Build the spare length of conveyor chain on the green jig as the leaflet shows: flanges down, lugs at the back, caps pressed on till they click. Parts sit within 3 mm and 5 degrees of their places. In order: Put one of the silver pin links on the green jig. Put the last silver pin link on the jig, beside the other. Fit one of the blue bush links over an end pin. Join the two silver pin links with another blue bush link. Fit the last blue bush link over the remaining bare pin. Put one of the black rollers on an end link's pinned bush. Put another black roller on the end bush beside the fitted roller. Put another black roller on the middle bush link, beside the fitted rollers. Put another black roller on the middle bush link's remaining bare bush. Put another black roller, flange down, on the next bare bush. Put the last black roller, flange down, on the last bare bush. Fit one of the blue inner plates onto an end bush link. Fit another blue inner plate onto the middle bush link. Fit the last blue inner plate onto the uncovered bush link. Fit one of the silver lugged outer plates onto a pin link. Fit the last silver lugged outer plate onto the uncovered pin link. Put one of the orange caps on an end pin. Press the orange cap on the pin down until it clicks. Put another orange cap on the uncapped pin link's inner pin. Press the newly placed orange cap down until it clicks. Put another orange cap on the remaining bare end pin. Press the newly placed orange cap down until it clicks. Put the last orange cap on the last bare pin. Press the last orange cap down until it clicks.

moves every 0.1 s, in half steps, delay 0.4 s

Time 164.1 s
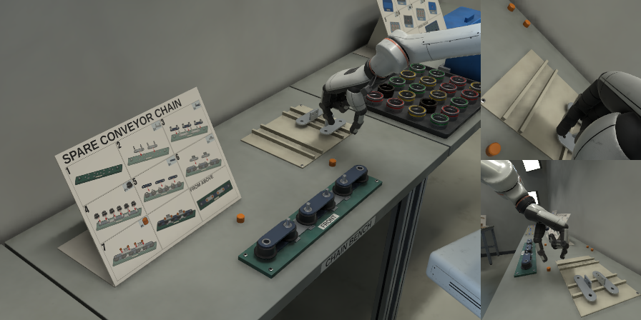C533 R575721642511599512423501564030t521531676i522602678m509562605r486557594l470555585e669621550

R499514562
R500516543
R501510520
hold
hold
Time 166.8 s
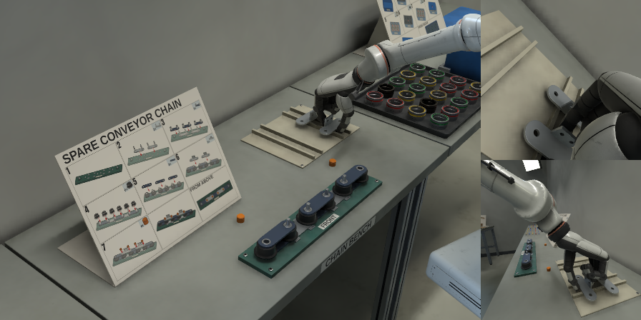C533 R575739668511599513423500563015t522541676i522593677m509561601r486557590l470556581e655627570

Rm500500496r499501496l500501497
R503494499
R501476498m500501496r499501497l500501497
R502454494
R500444468
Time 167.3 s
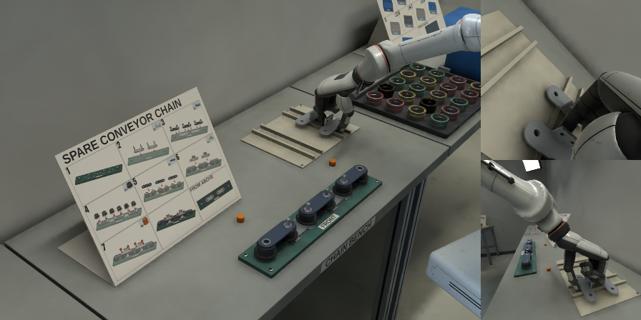C533 R575739668511599513423500563014t521542676i521593677m510562594r486558584l470557576e655627570

R496448442m500502498r500502499l500501499
R493454421
R492460408
R491466405r500502499
R491470405
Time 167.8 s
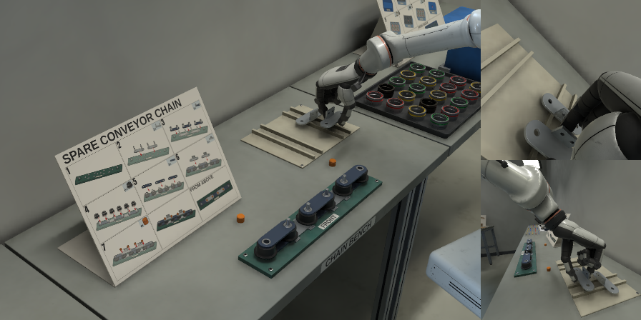C533 R574728659510599514423499563015t522542676i521593677m510564589r486559580l469559573e659624563

R491470402
R492472401
R490474400
R491478402
R489480401
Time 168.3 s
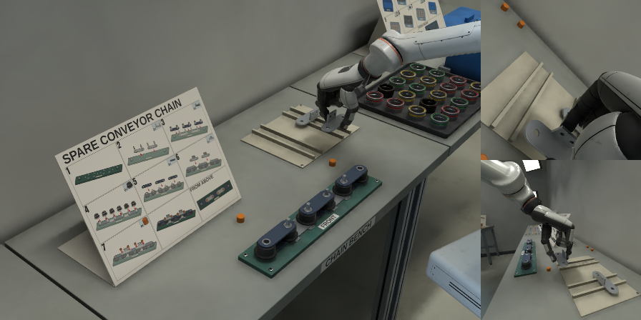C533 R571720636510598514423499563016t522542676i521593677m510564589r486561579l469559572e670621548

R489482401
R490486400
R492490401496500499500
R492500401
R490510404
